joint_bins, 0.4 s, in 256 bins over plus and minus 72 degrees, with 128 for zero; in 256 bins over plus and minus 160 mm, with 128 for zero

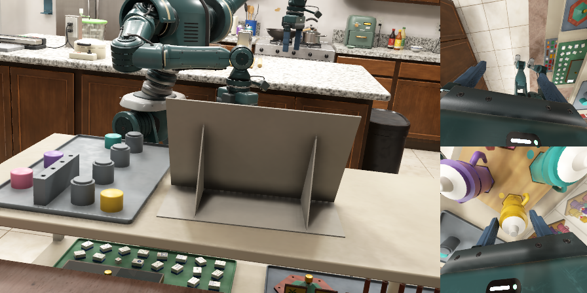R joints 61 61 -61 95 -103 94 -43, 468 -365 124, 0 -1 -100, 95 -30 0, 65. L joints -22 127 34 117 123 -80 42, 372 282 310, 0 0 -100, 0 -100 0, 110. Torso joints 449. Base. Camera 1040 -1583 494, -43 85 -29, 88 47 8

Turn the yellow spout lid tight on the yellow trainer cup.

130 129 125 129 129 127 47 150 128 128 128 128 128 128 128 255 128 128 128 128
